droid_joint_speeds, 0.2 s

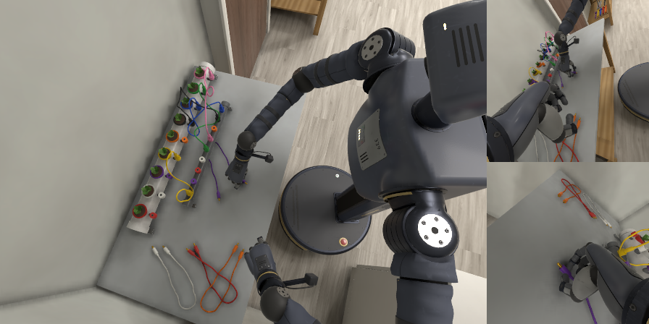R joints 30 24 -60 84 50 -47 -21, 474 -22 2, 0 0 -100, 44 90 0, 1, tips 19 34 111, 18 56 109, 6 45 62, -10 43 56, -22 42 51. L joints 92 85 -113 123 105 -43 -46, 378 279 221, 0 0 -100, -35 94 0, 10, tips 18 -29 107, 18 -65 108, 6 -43 74, -10 -41 66, -21 -39 60. Torso joints 781. Base. Camera 396 277 1106, 6 -33 -94, -100 -3 -5

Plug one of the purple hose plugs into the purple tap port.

[0.00, -0.02, -0.01, -0.05, 0.01, 0.02, -0.03, 1.00, -0.004, -0.058, 0.040, -0.017, 0.053, 0.062, 0.000, 0.000, 0.000, 0.000, 0.000, 0.000, 0.000, 0.000, 0.000, 0.00, 0.00, 0.00, 0.00, 0.00, 0.00, 0.00, 0.89, 0.000, 0.000, 0.000, 0.000, 0.000, 0.000, 0.000, 0.000, 0.000, 0.000, 0.000, 0.000, 0.000, 0.000, 0.000, 0.000, 0.000, 0.000, 0.00]
